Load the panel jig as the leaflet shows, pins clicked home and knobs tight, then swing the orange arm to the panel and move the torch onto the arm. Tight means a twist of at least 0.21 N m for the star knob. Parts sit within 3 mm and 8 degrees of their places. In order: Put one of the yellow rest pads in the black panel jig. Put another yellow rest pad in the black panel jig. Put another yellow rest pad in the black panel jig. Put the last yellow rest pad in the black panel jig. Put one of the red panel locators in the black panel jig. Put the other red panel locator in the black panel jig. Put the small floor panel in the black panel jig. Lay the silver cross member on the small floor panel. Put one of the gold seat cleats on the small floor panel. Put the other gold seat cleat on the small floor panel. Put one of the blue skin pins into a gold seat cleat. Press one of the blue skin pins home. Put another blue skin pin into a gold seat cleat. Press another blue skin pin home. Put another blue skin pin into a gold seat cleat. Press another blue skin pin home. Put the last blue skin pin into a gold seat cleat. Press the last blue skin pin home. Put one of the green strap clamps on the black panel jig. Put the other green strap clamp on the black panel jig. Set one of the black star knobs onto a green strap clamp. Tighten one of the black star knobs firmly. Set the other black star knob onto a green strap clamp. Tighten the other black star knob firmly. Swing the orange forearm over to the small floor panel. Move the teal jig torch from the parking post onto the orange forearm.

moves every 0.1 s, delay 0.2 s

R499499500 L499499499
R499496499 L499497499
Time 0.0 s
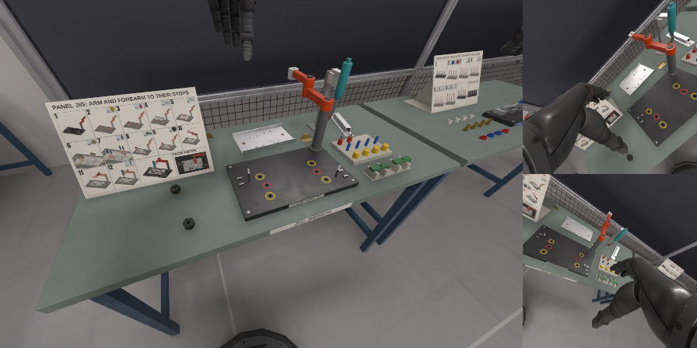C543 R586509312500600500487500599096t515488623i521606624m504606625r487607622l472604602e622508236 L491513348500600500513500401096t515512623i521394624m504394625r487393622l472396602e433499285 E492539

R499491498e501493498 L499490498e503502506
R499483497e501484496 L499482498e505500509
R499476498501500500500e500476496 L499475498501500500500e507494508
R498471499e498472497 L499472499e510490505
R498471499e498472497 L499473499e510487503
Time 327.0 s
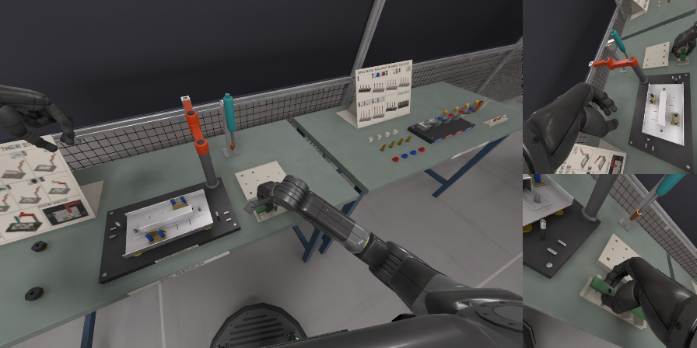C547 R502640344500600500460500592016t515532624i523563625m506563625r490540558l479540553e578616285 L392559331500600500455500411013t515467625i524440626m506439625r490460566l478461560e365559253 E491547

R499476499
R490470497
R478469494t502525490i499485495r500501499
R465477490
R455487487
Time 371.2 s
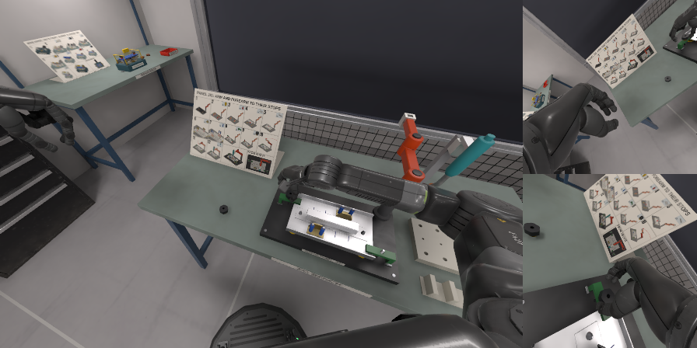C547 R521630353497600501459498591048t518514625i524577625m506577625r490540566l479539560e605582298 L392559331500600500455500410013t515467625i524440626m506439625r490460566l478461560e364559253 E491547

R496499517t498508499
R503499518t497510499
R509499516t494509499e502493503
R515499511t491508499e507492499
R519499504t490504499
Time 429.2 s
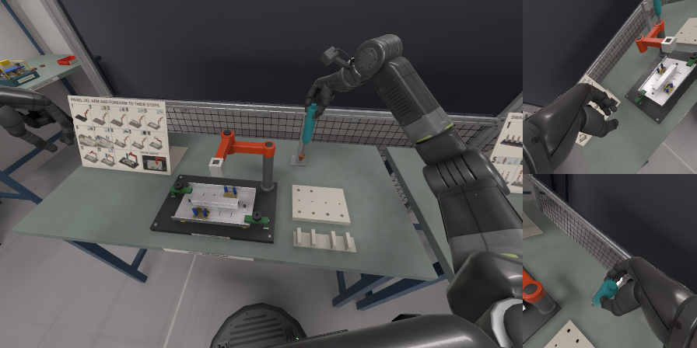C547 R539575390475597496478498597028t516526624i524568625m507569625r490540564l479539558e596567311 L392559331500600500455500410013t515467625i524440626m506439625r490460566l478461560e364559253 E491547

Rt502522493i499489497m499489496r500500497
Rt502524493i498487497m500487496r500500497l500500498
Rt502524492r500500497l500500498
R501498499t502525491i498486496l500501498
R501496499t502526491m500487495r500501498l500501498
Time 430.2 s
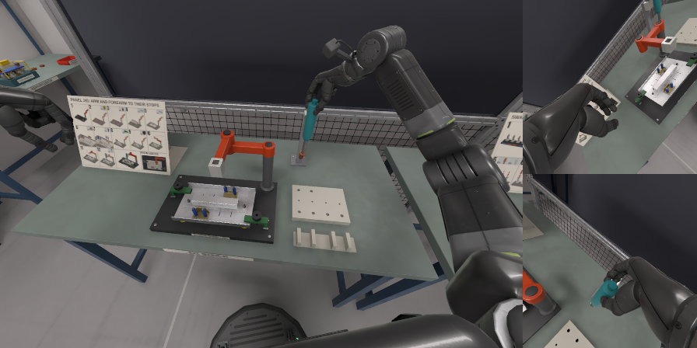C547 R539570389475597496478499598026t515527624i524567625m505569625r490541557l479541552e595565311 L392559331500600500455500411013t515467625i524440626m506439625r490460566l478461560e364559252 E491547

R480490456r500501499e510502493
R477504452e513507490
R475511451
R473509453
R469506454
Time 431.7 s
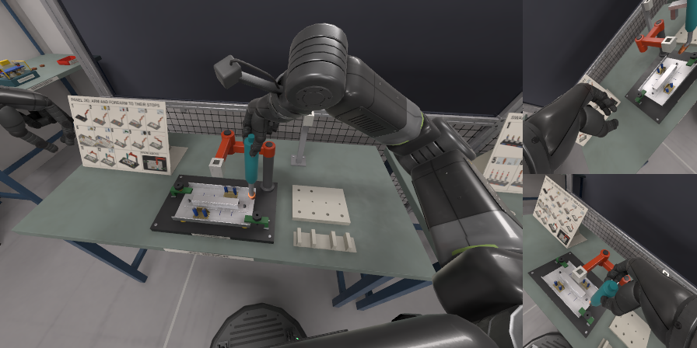C547 R490564333474597495478499597026t515527624i523567625m505568625r490542556l478542551e580557320 L392559331500600500455500410013t515467625i524440626m506439625r490460566l478461560e365560253 E491547

R460486490e462475506
R465488501e465484503
R476497506
R488508505
R498509501500500501500
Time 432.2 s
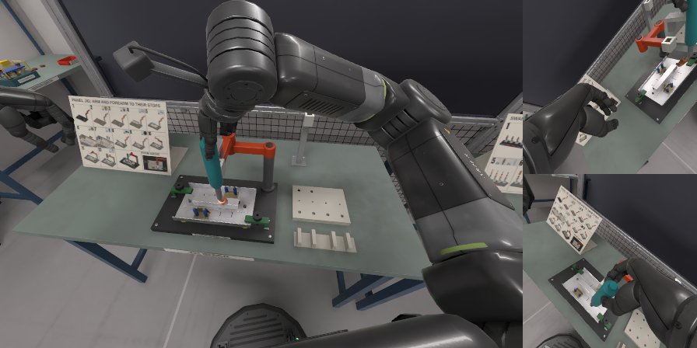C547 R470559327475597494477500597026t515527624i523567625m505568625r490542556l478542551e561541325 L392559331500600500455500411013t515467625i524440626m506439625r490460566l478461560e365559253 E491547

R502505499
hold
hold
hold
hold
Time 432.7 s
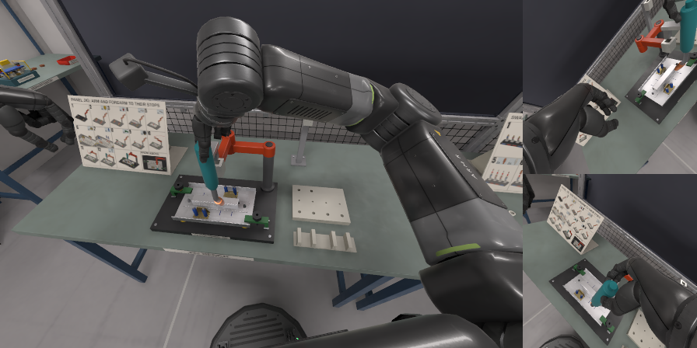C547 R468562328474596494477500597026t515527624i523567625m505568625r490542556l478542551e558543325 L393559331500600500455500411013t515467625i524440626m506439625r490460566l478461560e365559253 E491547

hold
hold
hold
hold
Rt503532487i498482494m501484494r500501499
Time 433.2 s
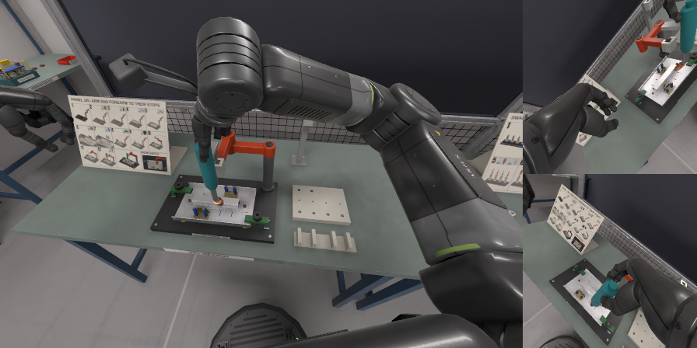C547 R467562328474596494477500597026t515527624i523567625m505568625r490542556l478542551e558543325 L392559331500600500455500410013t515467625i524440626m506439625r490460566l478461560e365559253 E491547

hold
hold
hold
hold
hold
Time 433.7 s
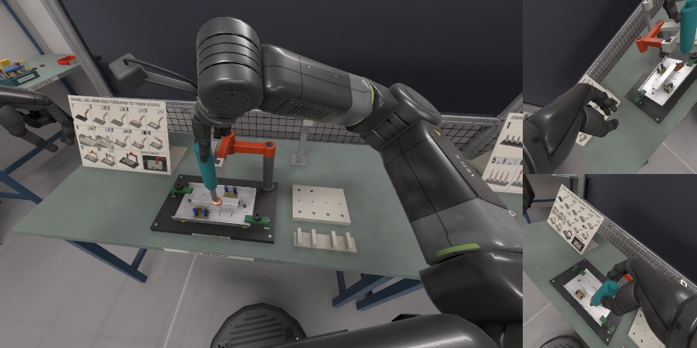C547 R467562328474596494477500597026t514527624i523567625m507569625r490543556l478542551e558543325 L392559331500600500455500411013t515467625i524440626m506439625r490460566l478461560e365559253 E491547

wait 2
R503498499
R503499500
R503500501
R502500500
R502501499
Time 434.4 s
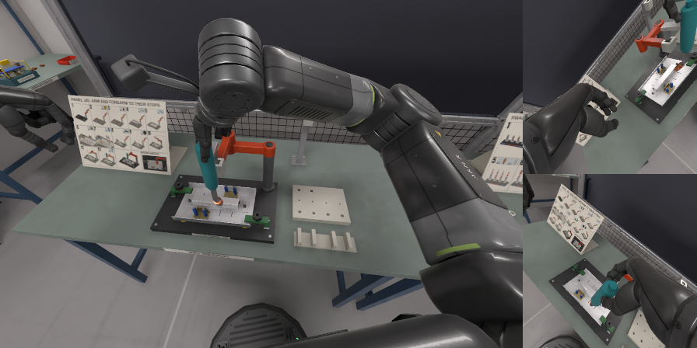C547 R468563328474596494477500597026t514527624i523567625m507569625r490543556l478542551e559543325 L392559331500600500455500411013t515467625i524440626m506439625r490460566l478461560e365559253 E491547

R502502499
R502502499
R502502499
R501502499
R501502499
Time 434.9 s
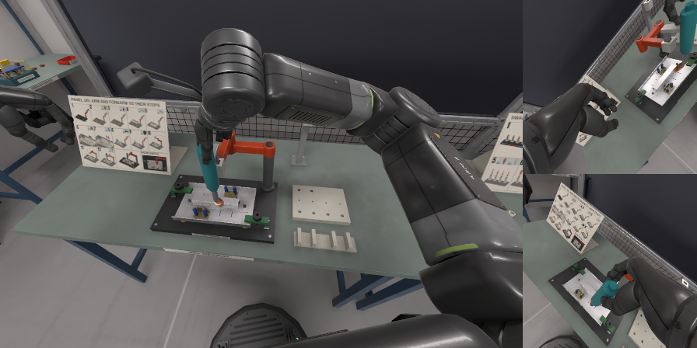C547 R468565328474596494477500597026t514527624i523567625m507569625r490543556l478542551e559545325 L392559331500600500455500411013t515467625i524440626m506439625r490460566l478461560e365559253 E491547

R501503499
R501504499501500499500t505532487
R501504499
R500503498501500498500
R500504497501500498500
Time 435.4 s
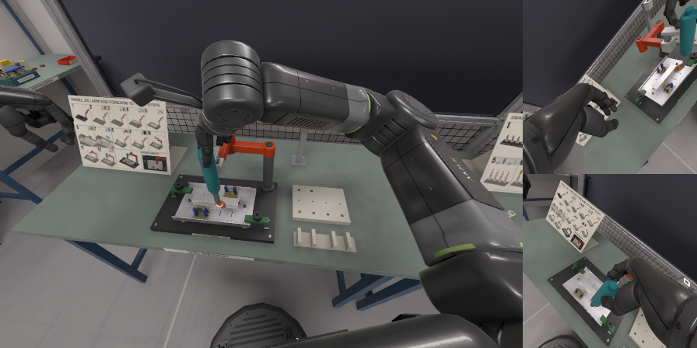C547 R468567328475597494477500597026t515527624i523567625m507569625r490543556l478542551e559546325 L392559331500600500455500411013t515467625i524440626m506439625r490460566l478461560e365559253 E491547

R500503497502499499500
R501503498
R502504499501500500500
R502504499
R501504499
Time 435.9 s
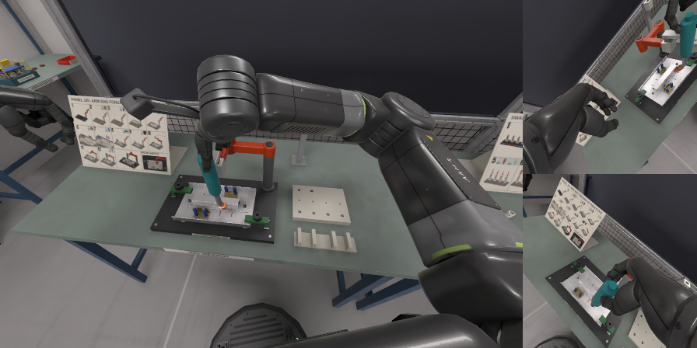C547 R467570328477597496476499597026t515527624i523567625m507569625r490543556l478542551e558547325 L392559331500600500455500411013t515467625i524440626m506439625r490460566l478461560e365559253 E491547

R501503499
R501504499
R502504499500500500500
R502503499
R502502499
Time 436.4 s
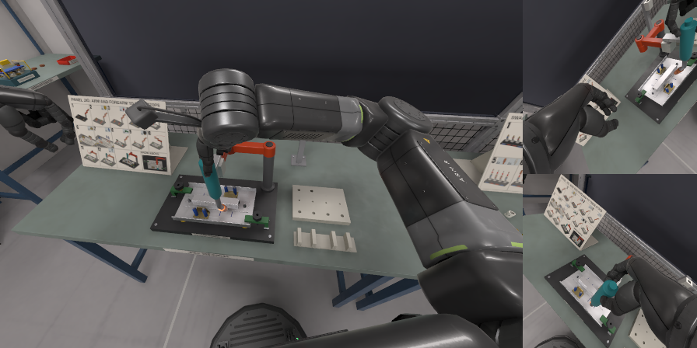C547 R467574328477597496477498597026t516527624i523567625m507569625r490543556l478542551e558549325 L392559331500600500455500411013t515467625i524440626m506439625r490460566l478461560e365559253 E491547

R501501498
R502498499
R501497499
hold
hold
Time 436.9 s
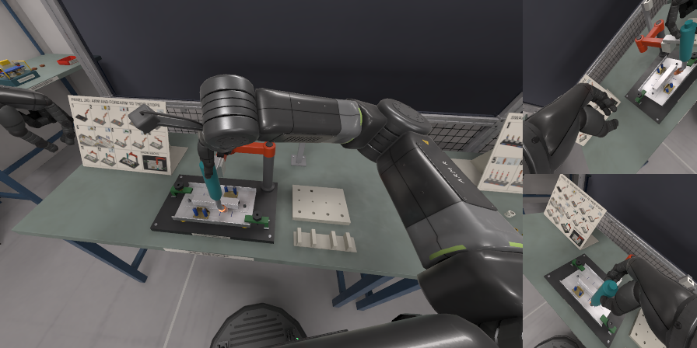C547 R468575328478597496477499597026t516527624i523567625m507569625r490543556l478542551e559550325 L392559331500600500455500411013t515467625i524440626m506439625r490460566l478461560e365559253 E491547

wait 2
R501499499t503529489i498484495m499485494
Rt501514496i499493498m500493498
Rt500499500i500501500m501500500
R502499499m500501500
Rt500499500i500502500m500502500
Rt500499500i500502500m500502500
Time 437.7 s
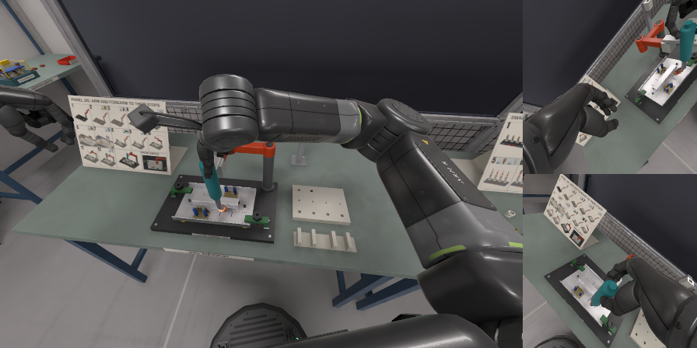C547 R467575328477597496477498597028t516526624i524568625m507569626r490543556l478542551e558550325 L392559331500600500455500411013t515467625i524440626m506439625r490460566l478461560e365559253 E491547

Rt500497500i500504500m500504500
Rt499492500i500506500m500506500r500499504l500498504
Rt499494500i500504500m500503500l500499503
Rr500498507l501498506
Ri500501500r500499503l501499503
R501497499t500498500i500504500m500503499r500500502l500500502
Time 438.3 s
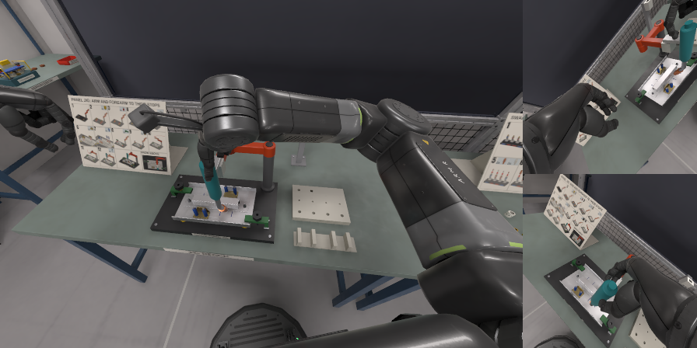C547 R467575328478597496477498597042t515518624i524575625m507576626r490542559l478540553e558550325 L392559331500600500455500411013t515467625i524440626m506439625r490460566l478461560e365559253 E491547

R501495499r500500502l500500502
R501489499t500498500l500499502
R502482499r500500502l501499503
R506474497r500500502
R513469495
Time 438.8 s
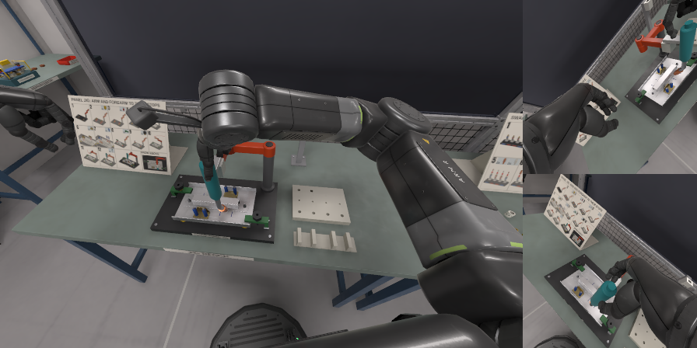C547 R467573328478597496477499597047t515516624i524578625m507578625r490541564l478539558e558548325 L392559331500600500455500411013t515467625i524440626m506439625r490460566l478461560e365559253 E491547

R526472491e519482497
R540480487e536478493
R548487484e544482490
R548490484
R542492486
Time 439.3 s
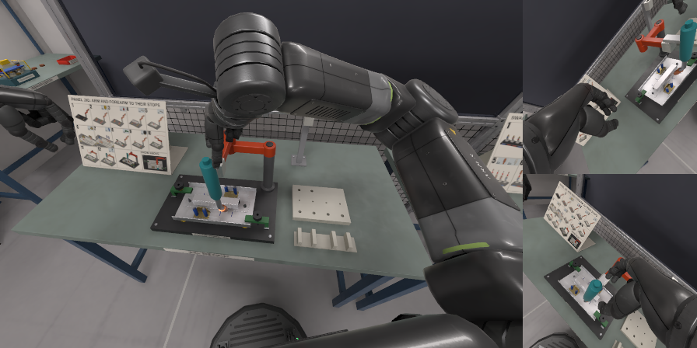C547 R477561325478597496477498597048t515515624i524579625m507579625r490541565l479539560e566540324 L393559331500600500455500410013t515467625i524440626m506439625r490460566l478461560e365559253 E491547

R535493488
R527494491
R522495493e521495490
R515497495e516494492
hold
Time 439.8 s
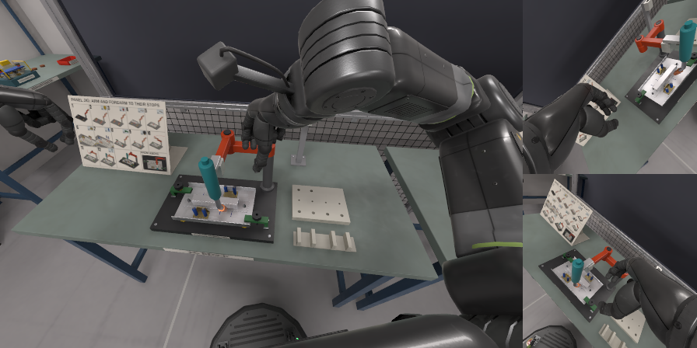C547 R495557318477597497477498597048t515515624i524579625m507579625r490541565l479539560e583538319 L392558331500600500455500411013t515467625i524440626m506439625r490460566l478461560e365559253 E491547

hold
hold
hold
hold
hold
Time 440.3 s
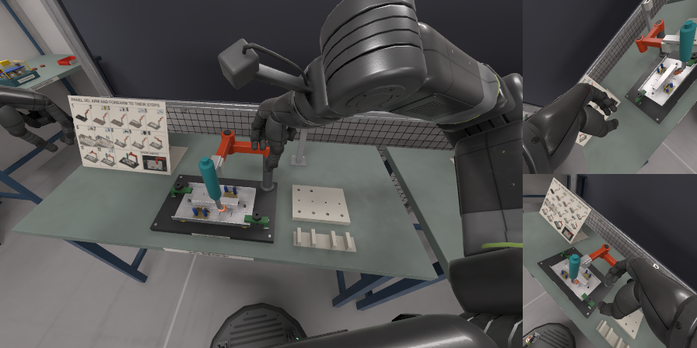C547 R499556317478597496477498597048t515515624i524579625m507579625r490541565l479539560e587537317 L392559331500600500455500410013t515467625i524440626m506439625r490460566l478461560e365559253 E491547

hold
hold
hold
hold
hold
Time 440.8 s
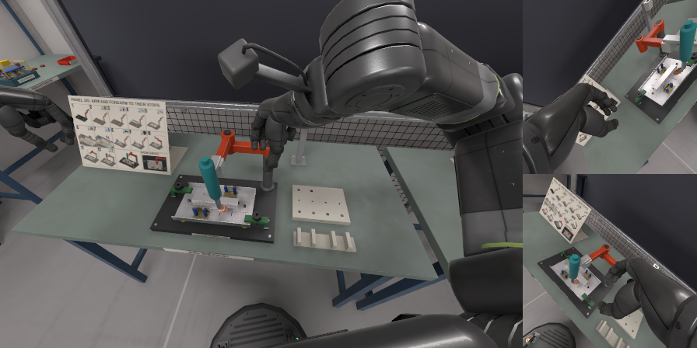C547 R499556317478597496477499597048t515515624i524579625m507579625r490541565l479539560e587537317 L392559331500600500455500410013t515467625i524440626m506439625r490460566l478461560e365559253 E491547

hold
hold
hold
hold
hold
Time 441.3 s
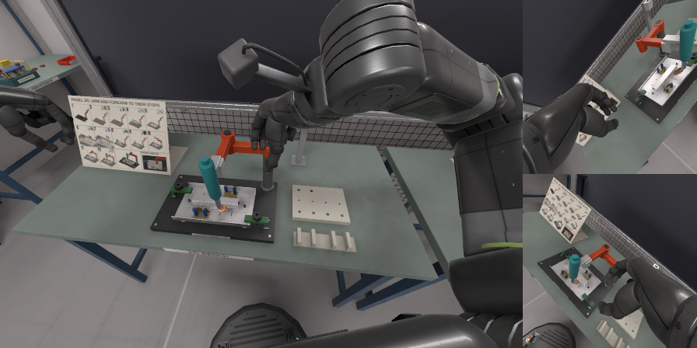C547 R499556317478597496477499597048t515515624i524579625m507579625r490541565l479539560e587537317 L392559331500600500455500410013t515467625i524440626m506439625r490460566l478461560e365559253 E491547

done
